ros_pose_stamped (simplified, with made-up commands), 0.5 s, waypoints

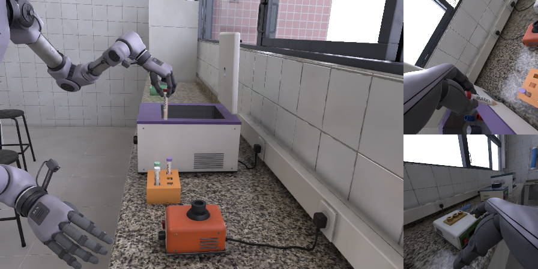R 502 -228 990, 73 27 -63, 54 -80 28, 96, tips 15 -12 123, 26 105 124, 5 106 125, -16 106 122, -40 102 103. L 480 430 1172, 15 27 -95, -98 14 -12, 9, tips 15 -34 124, 21 -58 126, 5 -59 125, -12 -42 56, -28 -40 51. Base. Camera 770 -778 1391, -11 95 -29, 99 13 4
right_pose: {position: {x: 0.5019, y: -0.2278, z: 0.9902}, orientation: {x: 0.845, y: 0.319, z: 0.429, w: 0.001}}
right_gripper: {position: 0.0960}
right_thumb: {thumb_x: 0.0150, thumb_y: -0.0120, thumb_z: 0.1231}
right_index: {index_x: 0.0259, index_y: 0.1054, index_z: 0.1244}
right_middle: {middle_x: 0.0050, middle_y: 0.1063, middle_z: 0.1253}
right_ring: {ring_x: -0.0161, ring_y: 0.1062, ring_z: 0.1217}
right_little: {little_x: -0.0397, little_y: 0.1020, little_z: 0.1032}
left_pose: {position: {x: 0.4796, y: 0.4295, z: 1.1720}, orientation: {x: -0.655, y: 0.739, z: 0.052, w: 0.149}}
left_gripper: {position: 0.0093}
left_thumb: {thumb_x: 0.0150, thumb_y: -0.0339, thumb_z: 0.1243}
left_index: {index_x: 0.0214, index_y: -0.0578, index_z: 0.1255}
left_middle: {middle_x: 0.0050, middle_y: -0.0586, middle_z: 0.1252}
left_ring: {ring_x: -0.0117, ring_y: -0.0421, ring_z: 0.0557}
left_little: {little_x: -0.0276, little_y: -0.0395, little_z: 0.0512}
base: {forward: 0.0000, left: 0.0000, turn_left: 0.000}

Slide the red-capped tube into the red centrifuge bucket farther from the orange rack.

right_pose: {position: {x: 0.5019, y: -0.2277, z: 0.9903}, orientation: {x: 0.845, y: 0.319, z: 0.429, w: 0.001}}
left_pose: {position: {x: 0.5064, y: 0.6277, z: 1.1826}, orientation: {x: -0.765, y: 0.628, z: 0.079, w: 0.122}}
left_gripper: {position: 0.0000}
left_thumb: {thumb_x: 0.0160, thumb_y: -0.0429, thumb_z: 0.1216}
left_index: {index_x: 0.0212, index_y: -0.0527, index_z: 0.1237}
left_middle: {middle_x: 0.0050, middle_y: -0.0551, middle_z: 0.1239}
left_ring: {ring_x: -0.0116, ring_y: -0.0421, ring_z: 0.0556}
left_little: {little_x: -0.0274, little_y: -0.0396, little_z: 0.0511}
base: {forward: 0.0000, left: 0.0001, turn_left: 0.000}
